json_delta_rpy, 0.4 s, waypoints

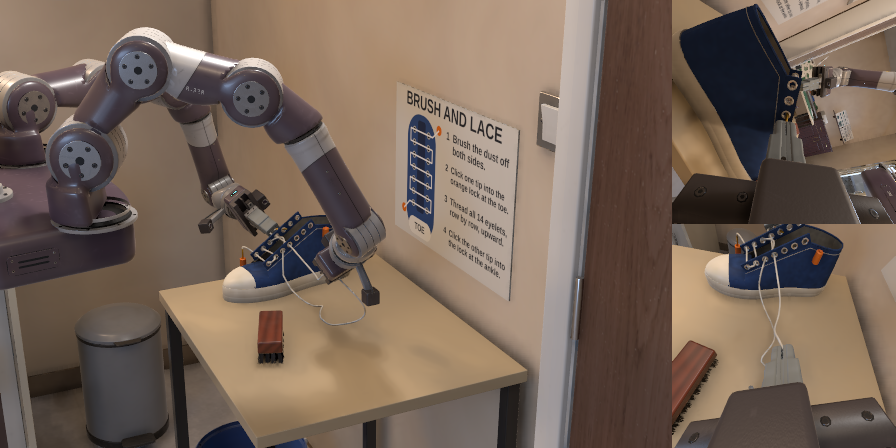R 470 -229 115, 25 74 -62, 94 -3 35, 1. L 493 53 104, 4 -99 -11, -54 -11 83, 0. Base. Camera -353 -1557 782, 50 80 -35, 85 -53 -1

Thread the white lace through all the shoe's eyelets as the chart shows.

{"right": {"position": {"x": -0.1, "y": -0.1, "z": 0.1}, "grip": 0.00}, "left": {"position": {"x": -1.7, "y": 16.0, "z": -1.8}}, "base": {"forward": 0.1, "left": 0.2, "turn_left": 0.0}}
